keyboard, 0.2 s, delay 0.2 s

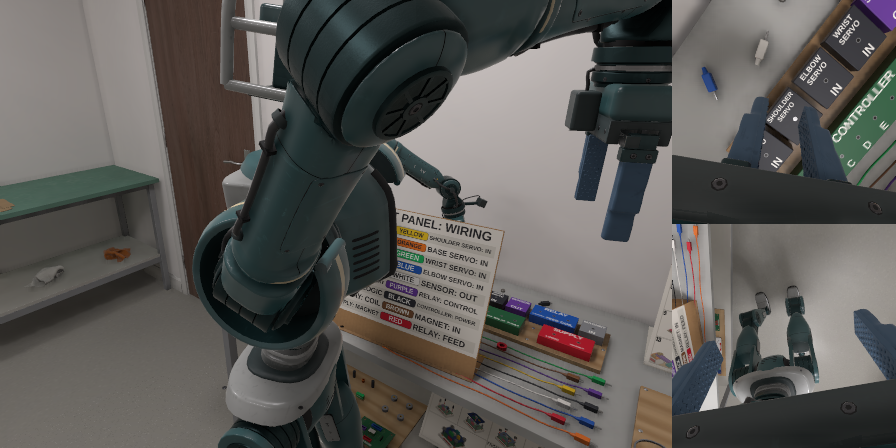R 271 144 407, 0 100 0, -30 0 -95, 110. L 392 557 1170, 31 95 -7, -21 0 -98, 27. Base. Camera 701, 0 37 93, 100 0 0

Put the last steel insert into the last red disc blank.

L> d32 f24 w1 k1 e4 l2
